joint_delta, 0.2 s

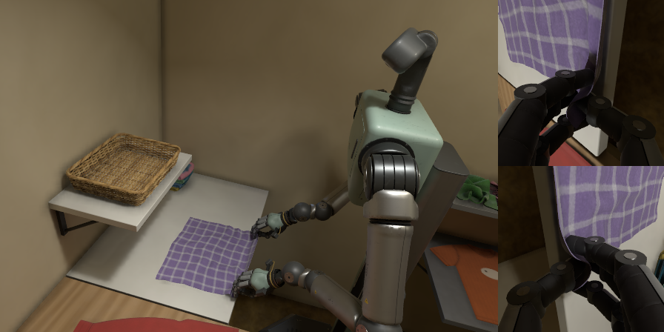R joints -22 22 -45 104 39 -32 13, 379 -128 836, 71 3 -70, 70 4 71, 0, tips 0 -5 145, 23 -5 143, 0 10 150, -23 -7 143. L joints -13 37 -58 106 41 -35 28, 378 172 837, 72 -5 -70, -69 6 -72, 0, tips 0 4 144, 23 3 145, 0 -10 148, -23 6 143. Torso joints 926. Base. Camera 296 934 1833, 12 -84 -53, -97 -22 13

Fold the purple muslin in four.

R512502512528489448490501t500517490i500498499m500481492r500499500 L520511503527487455502500t500485491i500505497m500515494r500500500 T501 B500500500
